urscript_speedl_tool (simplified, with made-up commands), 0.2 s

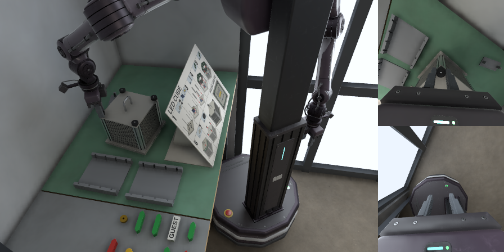R 492 1132 948, 0 100 0, 38 0 -93, 40. L -394 733 806, 0 100 0, -23 0 97, 23. Base. Camera 1724, -6 72 69, 100 8 0

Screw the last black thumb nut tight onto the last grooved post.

right: speedl(in_tool([0.000, 0.000, 0.000, 0.00, 0.00, 0.00]), a=5)
right: rq_move(162)
left: speedl(in_tool([0.001, -0.003, 0.004, 0.02, 0.00, 2.05]), a=5)
left: rq_move(254)
set_base([0.000, 0.000, 0.00])
